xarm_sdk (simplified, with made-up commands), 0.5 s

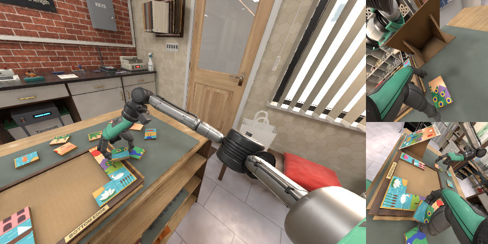R 549 42 69, 0 0 -100, -10 99 0, 52, tips 15 14 125, 24 81 125, 6 81 125, -10 42 57, -22 42 51. L 524 421 61, 0 0 -100, 91 42 0, 96, tips 15 11 123, 24 -104 125, 7 -104 125, -10 -40 66, -21 -39 59. Base. Camera 175 -35 406, 79 -34 -52, -36 -93 7
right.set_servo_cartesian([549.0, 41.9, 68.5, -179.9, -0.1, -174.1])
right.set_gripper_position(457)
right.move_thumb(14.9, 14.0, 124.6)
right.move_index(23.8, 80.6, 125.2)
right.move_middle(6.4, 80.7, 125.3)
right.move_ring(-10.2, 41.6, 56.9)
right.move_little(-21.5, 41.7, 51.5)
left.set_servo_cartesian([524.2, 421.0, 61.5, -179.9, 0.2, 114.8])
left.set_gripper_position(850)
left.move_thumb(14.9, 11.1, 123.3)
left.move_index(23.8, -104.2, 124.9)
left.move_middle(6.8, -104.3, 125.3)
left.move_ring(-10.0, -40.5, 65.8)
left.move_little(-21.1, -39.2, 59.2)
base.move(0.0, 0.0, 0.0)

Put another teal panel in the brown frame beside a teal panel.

right.set_servo_cartesian([473.4, 120.4, 58.8, -180.3, -0.1, -151.2])
right.set_gripper_position(328)
right.move_thumb(15.9, 22.5, 123.3)
right.move_index(23.8, 77.0, 125.4)
right.move_middle(6.3, 77.1, 124.4)
right.move_ring(-10.5, 41.8, 56.7)
right.move_little(-21.1, 41.7, 51.3)
left.set_servo_cartesian([519.0, 434.6, 46.2, -180.2, -0.2, 110.8])
left.move_thumb(14.8, 11.1, 123.8)
left.move_index(23.7, -104.2, 125.0)
left.move_middle(6.7, -104.0, 125.2)
left.move_ring(-10.0, -40.4, 65.3)
left.move_little(-20.7, -39.2, 59.4)
base.move(-0.1, 0.1, 0.0)
